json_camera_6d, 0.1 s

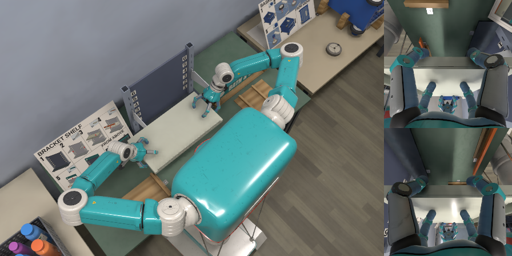R 53 -86 1735, -40 69 61, 0 66 -75, 82, tips 0 -52 123, 49 0 123, 0 43 122, -43 0 123. L -197 107 1636, 37 9 92, -93 5 37, 81, tips 0 51 123, 50 0 123, 0 -43 122, -43 0 122. Base. Camera 1788, 1 -45 -89
{"right": {"position": [0.053, -0.086, 1.735], "rotation": [0.917, 0.296, 0.268, 0.003, 0.665, -0.747], "gripper": 0.082, "thumb": [0.000, -0.052, 0.123], "index": [0.049, 0.000, 0.123], "middle": [0.000, 0.043, 0.122], "ring": [-0.043, 0.000, 0.123]}, "left": {"position": [-0.197, 0.107, 1.636], "rotation": [0.008, 0.994, -0.105, -0.928, 0.046, 0.370], "gripper": 0.081, "thumb": [0.000, 0.051, 0.123], "index": [0.050, 0.000, 0.123], "middle": [0.000, -0.043, 0.122], "ring": [-0.043, 0.000, 0.122]}, "base": [0.000, 0.000, 0.000]}

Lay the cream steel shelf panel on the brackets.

{"right": {"position": [0.065, -0.128, 1.753], "rotation": [0.920, 0.286, 0.270, 0.009, 0.672, -0.741], "gripper": 0.066, "thumb": [0.000, -0.040, 0.123], "index": [0.036, 0.000, 0.123], "middle": [0.000, 0.036, 0.122], "ring": [-0.036, 0.000, 0.123]}, "left": {"position": [-0.173, 0.057, 1.657], "rotation": [-0.001, 0.994, -0.106, -0.927, 0.039, 0.374], "gripper": 0.066, "thumb": [0.000, 0.040, 0.123], "index": [0.035, 0.000, 0.122], "middle": [0.000, -0.036, 0.122], "ring": [-0.036, 0.000, 0.122]}, "base": [0.000, 0.000, 0.000]}
